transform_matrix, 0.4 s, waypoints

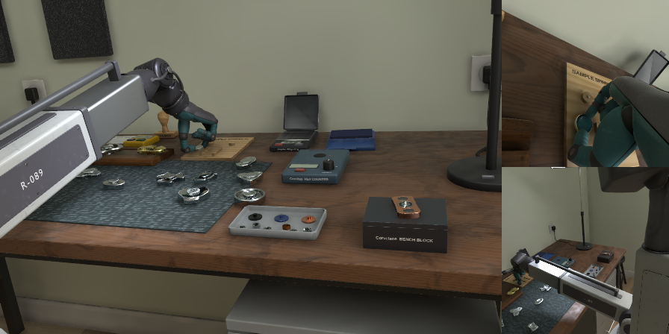R 788 94 6, -1 1 -100, 95 -30 -1, 4, tips 18 29 104, 18 65 105, 7 32 71, -8 28 65, -17 31 56. Base. Camera -171 -635 348, 81 50 -31, 49 -86 -10
matrix: 0.301 0.954 -0.008 0.788 0.954 -0.301 0.010 0.094 0.008 -0.010 -1.000 0.006; gripper: 0.004; thumb: 0.018 0.029 0.104; index: 0.018 0.065 0.105; middle: 0.007 0.032 0.071; ring: -0.008 0.028 0.065; little: -0.017 0.031 0.056
base: 0.000 0.000 0.000

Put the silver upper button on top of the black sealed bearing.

matrix: 0.301 0.954 -0.001 0.788 0.954 -0.301 0.005 0.095 0.005 -0.002 -1.000 0.021; gripper: 0.000; thumb: 0.019 0.033 0.102; index: 0.019 0.059 0.102; middle: 0.007 0.033 0.070; ring: -0.008 0.029 0.063; little: -0.017 0.031 0.057
base: 0.001 0.000 0.000
